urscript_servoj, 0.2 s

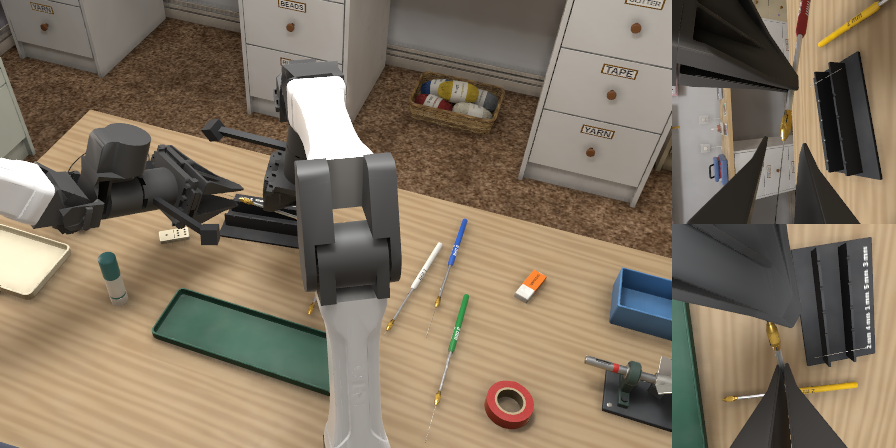R joints 23 25 75 71 85 108, 436 -78 930, 11 15 -98, 99 9 12, 3. L joints 38 7 128 -22 95 88, 434 -25 935, 78 -48 -40, -30 27 -91, 26. Camera -261 -332 1642, 68 15 -71, 23 -97 2
servoj([0.4012, 0.4287, 1.3069, 1.2451, 1.4794, 1.8830]) # right
rq_move(245) # right
servoj([0.6580, 0.1247, 2.2345, -0.3762, 1.6632, 1.5423]) # left
rq_move(167) # left

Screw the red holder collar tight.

rq_move(255) # right
servoj([0.5534, 0.1942, 2.1456, -0.3265, 1.3315, 1.5376]) # left
